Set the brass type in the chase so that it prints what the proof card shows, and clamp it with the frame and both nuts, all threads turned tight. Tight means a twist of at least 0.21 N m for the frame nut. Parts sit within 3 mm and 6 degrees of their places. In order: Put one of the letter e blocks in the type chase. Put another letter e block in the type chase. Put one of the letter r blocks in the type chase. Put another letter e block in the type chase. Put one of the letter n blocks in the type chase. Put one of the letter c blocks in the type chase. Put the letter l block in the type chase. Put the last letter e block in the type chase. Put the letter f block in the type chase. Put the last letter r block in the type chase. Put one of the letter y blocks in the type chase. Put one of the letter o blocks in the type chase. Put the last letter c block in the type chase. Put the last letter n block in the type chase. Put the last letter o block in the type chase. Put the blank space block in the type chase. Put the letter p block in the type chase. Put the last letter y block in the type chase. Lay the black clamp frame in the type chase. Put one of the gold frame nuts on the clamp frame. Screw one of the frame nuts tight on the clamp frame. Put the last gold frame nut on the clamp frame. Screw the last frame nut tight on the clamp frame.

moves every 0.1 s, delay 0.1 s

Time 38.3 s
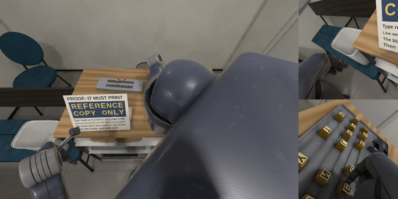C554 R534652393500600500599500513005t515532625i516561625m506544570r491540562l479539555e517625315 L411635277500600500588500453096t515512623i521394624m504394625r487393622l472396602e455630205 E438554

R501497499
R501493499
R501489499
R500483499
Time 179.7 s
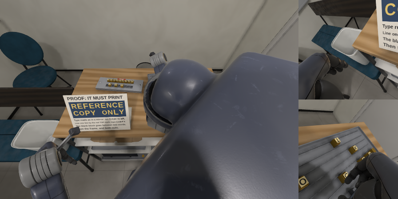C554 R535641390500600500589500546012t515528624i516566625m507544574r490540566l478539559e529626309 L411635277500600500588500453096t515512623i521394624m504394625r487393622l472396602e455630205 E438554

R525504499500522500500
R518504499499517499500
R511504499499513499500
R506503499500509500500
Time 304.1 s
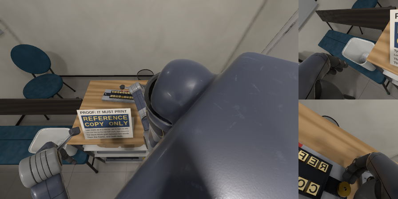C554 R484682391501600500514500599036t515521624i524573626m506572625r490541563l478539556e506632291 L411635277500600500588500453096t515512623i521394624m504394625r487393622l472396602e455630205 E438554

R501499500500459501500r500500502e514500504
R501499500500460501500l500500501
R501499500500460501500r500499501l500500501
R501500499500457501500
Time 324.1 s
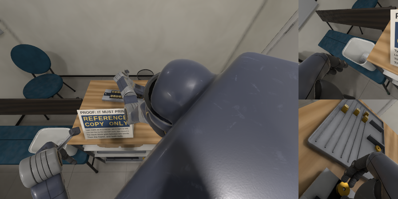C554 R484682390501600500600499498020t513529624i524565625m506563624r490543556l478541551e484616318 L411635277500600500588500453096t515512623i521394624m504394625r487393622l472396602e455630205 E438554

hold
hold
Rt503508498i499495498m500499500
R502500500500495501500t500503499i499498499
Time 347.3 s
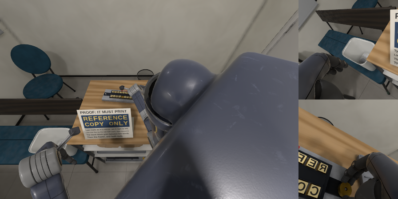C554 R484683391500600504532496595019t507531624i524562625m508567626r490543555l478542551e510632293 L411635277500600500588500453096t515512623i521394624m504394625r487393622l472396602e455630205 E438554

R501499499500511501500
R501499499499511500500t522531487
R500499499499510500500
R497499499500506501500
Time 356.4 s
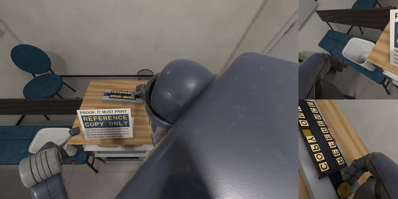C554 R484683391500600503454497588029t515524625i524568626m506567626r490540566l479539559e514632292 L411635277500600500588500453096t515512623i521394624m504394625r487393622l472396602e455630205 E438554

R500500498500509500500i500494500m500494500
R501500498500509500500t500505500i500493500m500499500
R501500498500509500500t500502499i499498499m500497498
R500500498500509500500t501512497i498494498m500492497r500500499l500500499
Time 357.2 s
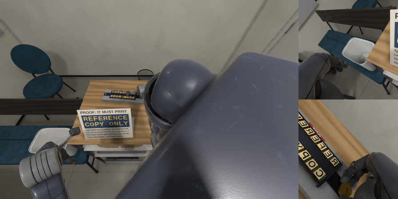C554 R484683391500600503479497598019t512530624i525562625m506565626r490540563l479539557e513632289 L411635277500600500588500453096t515512623i521394624m504394625r487393622l472396602e455630205 E438554

R501500499500509500500l501501498
R501500499499509500500t508527490r500500497l500501498
R501500499499509500500
R501500499500506500500t510527490r500501497l500500498
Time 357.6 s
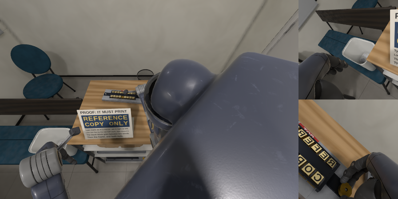C554 R484683391500600503494497600019t510529624i525561625m507565626r490540560l479541554e513632289 L411635277500600500588500453096t515512623i521394624m504394625r487393622l472396602e455630205 E438554

hold
Rt511527489r500501498l500501498
hold
Rt512528489r499501498l500501498
R501500499499504500500
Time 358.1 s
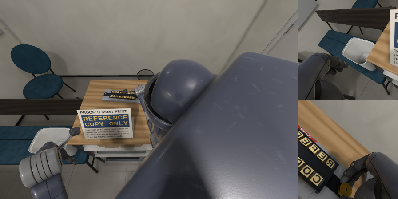C554 R484683391500600504496496600019t511529624i525561625m508564626r490541557l478542552e513632289 L411635277500600500588500453096t515512623i521394624m504394625r487393622l472396602e455630205 E438554

R501500499499508501500
R500500499500510501500
R500500499500510500500t513528489i496486495r500501500
R499500499500509500500
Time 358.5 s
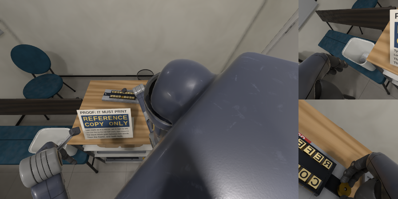C554 R484683391500600503507497600018t511530624i525562625m507562625r490542556l478542551e512632290 L411635277500600500588500453096t515512623i521394624m504394625r487393622l472396602e455630205 E438554

R499500499500509500500
R499500499500510500500
R499500499500510501500t515528489m498486494
R499500499500510501500
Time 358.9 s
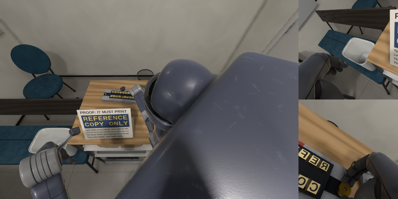C554 R484683391501600503520497598018t510529624i524562625m507562625r490543556l478542551e512632291 L411635277500600500588500453096t515512623i521394624m504394625r487393622l472396602e455630205 E438554

R499500499500510500500t518529489i498486495
hold
R498499499500502501500i497484494m500490496
hold
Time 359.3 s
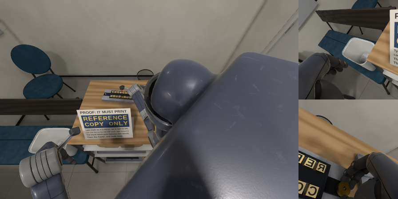C554 R484683391501600503530497595016t511530624i525563625m506559624r490543556l478542551e511632293 L411635277500600500588500453096t515512623i521394624m504394625r487393622l472396602e455630205 E438554

Rt517527489i496482494m500491496
Rt512521493i497486496m500493497
Rt505507499i499495499m500498499
Rt500499500i500501500m500501500
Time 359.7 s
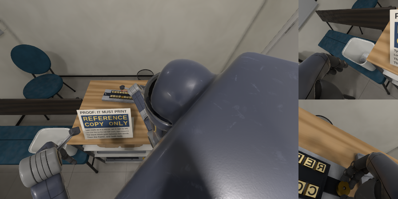C554 R484683391500600503530497595016t511530624i526564626m506559624r490543556l478542551e511632293 L411635277500600500588500453096t515512623i521394624m504394625r487393622l472396602e455630205 E438554

Rt500498500i500502500m500502500
Rt501497500i500504500m500503500
Rt501496500i500504500m500504500
Rt503491500i499508499m500512500r500500503l500498504
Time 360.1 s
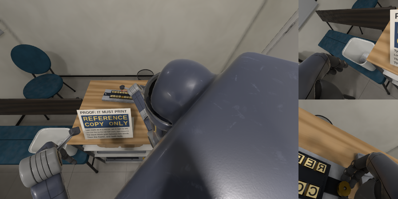C554 R484683391500600503531497595022t510527624i526567626m505562624r490543556l478542551e511632293 L411635277500600500588500453096t515512623i521394624m504394625r487393622l472396602e455630205 E438554

R498499500t503493500m501514501r500499504l500499503
Rt503496500i498504500m501513501r500498507l501498505
Rm501505501r500499504l501499503
R501498499t502500500m500498500r500501503l500500502
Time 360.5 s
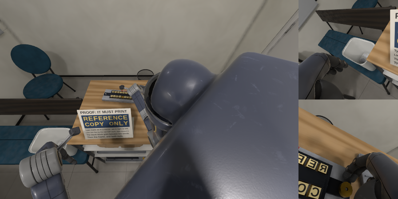C554 R484683391500600503531497595040t514520624i524574626m506577625r490541562l479539556e511632293 L411635277500600500588500453096t515512623i521394624m504394625r487393622l472396602e455630205 E438554

R501494499t501500501m500496500r500500502l500500502
R500489499r500500502
R500485499
R501482499t500501500i500499500r500499502l501500502
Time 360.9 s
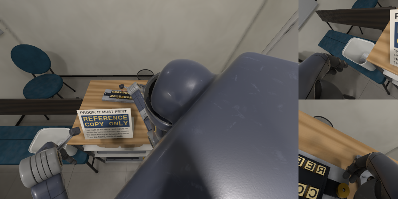C554 R484679391500600503531497595038t515520625i524573626m506573625r490541564l478539558e511632293 L411635277500600500588500453096t515512623i521394624m504394625r487393622l472396602e455630205 E438554

R509484496500496500500t501506499i500496499m500498500r500499501
R518488494500491500500t500501500i500499500m500500501r500499501
R528492491499487500500m500499500
R536493489499484500500t500498500i500501500
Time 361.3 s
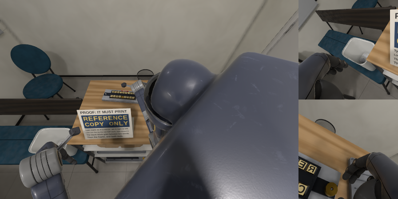C554 R491674389500600502519498598035t515522625i524572626m506573626r490540566l479539559e513632288 L411635277500600500588500453096t515512623i521394624m504394625r487393622l472396602e455630205 E438554

R542494487500483500500
R546496485500483500500
R549498485499482499500
R549499485499482499500
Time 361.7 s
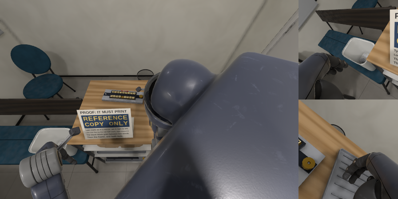C554 R508673384499600502496498600036t515521624i524572625m506572625r490540566l479539559e513632281 L411635277500600500588500453096t515512623i521394624m504394625r487393622l472396602e455630205 E438554

R548500485499483500500
R548501485500483500500
R547503486500485499500
R544504487500489499500
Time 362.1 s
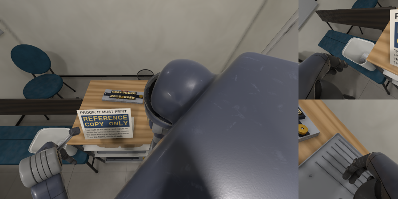C554 R530673378499600501471499596036t515521624i524572625m506572625r490540566l479539559e512632282 L411635277500600500588500453096t515512623i521394624m504394625r487393622l472396602e455630205 E438554

R537505488499494500500
R530506490
R520506493500499499500
R512506495
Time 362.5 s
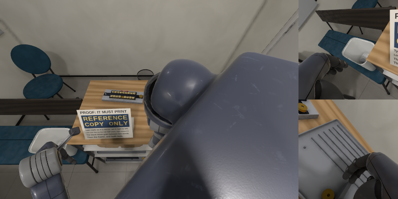C554 R544676373499600500464500593036t515521624i524572625m506572625r490540566l479539559e513632288 L411635277500600500588500453096t515512623i521394624m504394625r487393622l472396602e455630205 E438554

R506503497
hold
hold
R493504496
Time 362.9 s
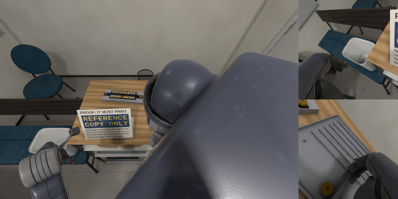C554 R547677372500600500463500593036t515521624i524572625m506572625r490540566l479539559e513632289 L411635277500600500588500453096t515512623i521394624m504394625r487393622l472396602e455630205 E438554

R487510493
R489515493
R494516496
R497515498
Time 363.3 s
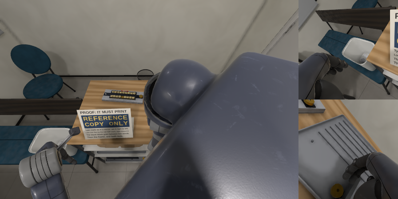C554 R543682371500600500463500593036t515521624i524572625m506572625r490540566l479539559e512632285 L411635277500600500588500453096t515512623i521394624m504394625r487393622l472396602e455630205 E438554

R500512499
R501507499
R501503499
hold
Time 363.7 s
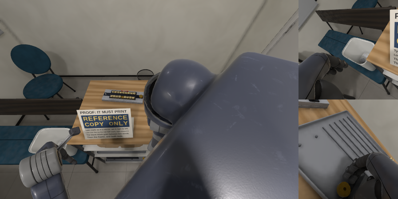C554 R542687371500600500463500593036t515521624i524572625m506572625r490540566l479539559e512632284 L411635277500600500588500453096t515512623i521394624m504394625r487393622l472396602e455630205 E438554

hold
Rt500504500i500497500m500496500
Rt500512500i500489500m500488500
Ri500489500
Rt500502500i500499500m500499500
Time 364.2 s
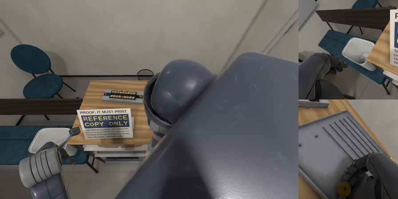C554 R542687371500600500463500593022t515528625i524565626m506564626r490540566l479539559e512632284 L411635277500600500588500453096t515512623i521394624m504394625r487393622l472396602e455630205 E438554

Rt500504498i499501499m500500498r500500498l500500498
Rt501506498i499500499r500500497
Rt501508498i500496499m500495499r500500497l500500497
Rt500506499i500495499r500500497
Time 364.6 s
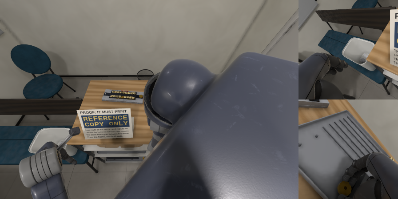C554 R542687371500600500463500593022t515529624i523567625m506566625r490540564l479539558e512632284 L411635277500600500588500453096t515512623i521394624m504394625r487393622l472396602e455630205 E438554

Rr500500497l501501498
Rr500500497l501501498
Rt500507499r500500497l500501498
Rm500497499r500501498l500500498
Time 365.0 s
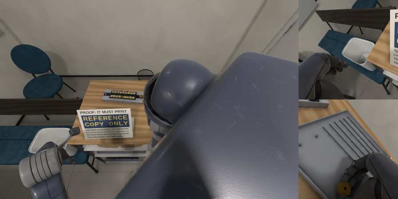C554 R542687371500600500463500593021t515528624i524565625m507564625r490540560l479540555e512632284 L411635277500600500588500453096t515512623i521394624m504394625r487393622l472396602e455630205 E438554

R500494499
R500487499t500508498r500501499l500501498
R500478499
R501473499
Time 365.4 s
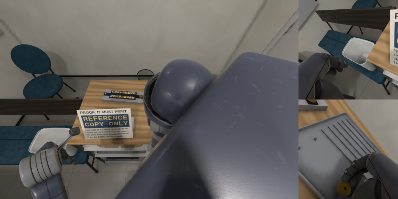C554 R542682371500600500463500593021t515529625i524565625m507565626r490541558l478541552e512632284 L411635277500600500588500453096t515512623i521394624m504394625r487393622l472396602e455630205 E438554

R501481498r499501499
hold
R500499499
hold
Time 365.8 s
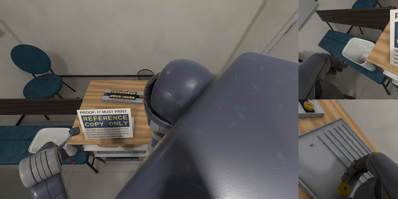C554 R542677370500600500463500593021t515529624i524565625m507565626r490542557l478542552e512632284 L411635277500600500588500453096t515512623i521394624m504394625r487393622l472396602e455630205 E438554

hold
hold
R501491499
R501482499
R500475499
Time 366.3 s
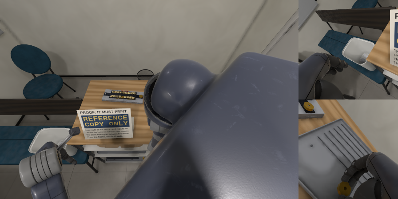C554 R542676371500600500463500593021t515529624i524565625m507565626r490542557l478542552e512632285 L411635277500600500588500453096t515512623i521394624m504394625r487393622l472396602e455630205 E438554

R500472499
R501477498
R501485498
R500492499
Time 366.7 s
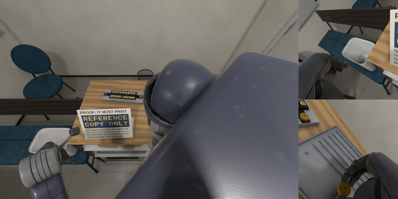C554 R542666370500600500463500593021t515529624i524565625m507565626r490542557l478542552e512632286 L411635277500600500588500453096t515512623i521394624m504394625r487393622l472396602e455630205 E438554

hold
hold
hold
B503502500
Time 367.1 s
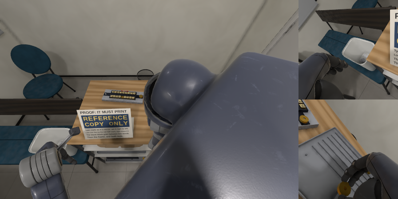C554 R542664370500600500463500593021t515529624i524565625m507565626r490542557l478542552e512632287 L411635277500600500588500453096t515512623i521394624m504394625r487393622l472396602e455630205 E438554

B510506500
B520511499
R497498499t502507498i499497500m499496498 B531517498
B540523498
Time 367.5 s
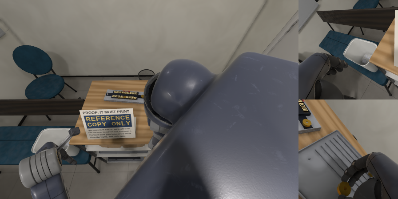C554 R541664370500600500463500593021t515529624i524565625m507565626r490542557l478542552e512632287 L410634277499600500588500453096t515512623i521394624m504394625r487393622l472396602e454630205 E438554

B547527498
B551529498
B554530497
Rt499507498 B554531497
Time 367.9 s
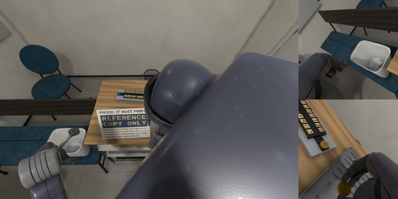C554 R542664370500600500463500593021t517529624i523566626m506564625r490542557l478542552e516632287 L411635277500600500588500453096t515512623i521394624m504394625r487393622l472396602e459630205 E438554

B552530497
B548527498
B543524498
B535520498
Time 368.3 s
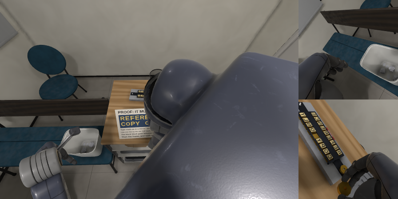C554 R543664371500600500463500593021t516529624i523566626m506564625r490542557l478542552e516632287 L411635277500600500588500453096t515512623i521394624m504394625r487393622l472396602e459630205 E438554

B525515499
B515508499
hold
hold
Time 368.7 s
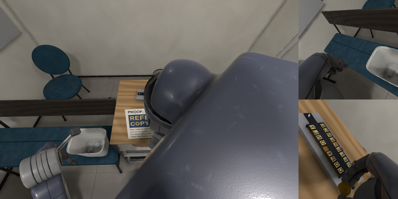C554 R543663370501600500463500593021t516529624i523566626m506564625r490542557l478542552e515632287 L412635277500600500588500453096t515512623i521394624m504394625r487393622l472396602e457630205 E438554

hold
Rt499507499
hold
hold
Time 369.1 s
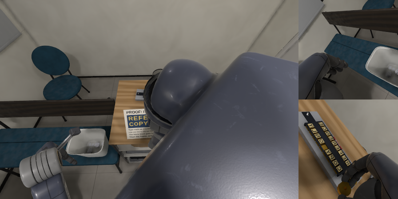C554 R542664371500600500463500593021t515529624i523565626m506564625r490542557l478542552e512632287 L411635277500600500588500453096t515512623i521394624m504394625r487393622l472396602e454630205 E438554

hold
hold
hold
hold
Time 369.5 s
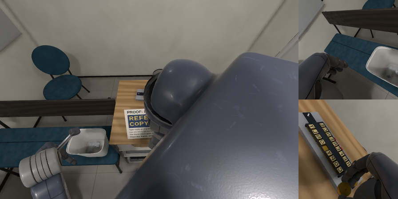C554 R542664371500600500463500593021t515529625i523565626m506564625r490542557l478542552e512632287 L411635277500600500588500453096t515512623i521394624m504394625r487393622l472396602e455630205 E438554

R495497501500502500500
R488495505500504500500
R482495511500505500500
R476498517500507500500m501497499
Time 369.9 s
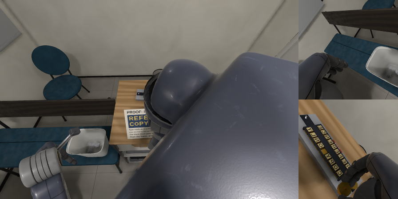C554 R538663373500600500467500594021t515529625i523565626m506564625r490542557l478542552e512632286 L411635277500600500588500453096t515512623i521394624m504394625r487393622l472396602e455630205 E438554

R470501524501507500500
R466504530501507500500
R464506534500507500500
R463507535500507500500
